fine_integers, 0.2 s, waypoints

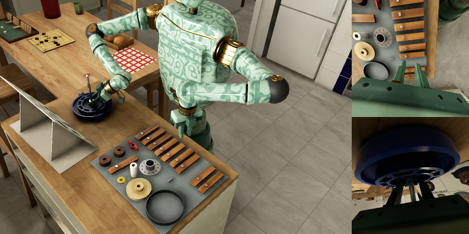R 463 -265 49, 57 -52 -64, 67 74 -2, 41. L 383 300 180, 0 -1 -100, -95 32 0, 24. Base. Camera 1035 870 1033, -54 -52 -66, -71 70 4
46307,-26465,4857,8133,21442,-4032,4051,38319,29974,18030,18250,-25517,86,2398,0,0,0

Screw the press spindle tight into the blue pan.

46271,-26387,4603,8138,21461,-3993,4051,38321,29967,18028,18235,-25507,67,2398,3,-16,-1
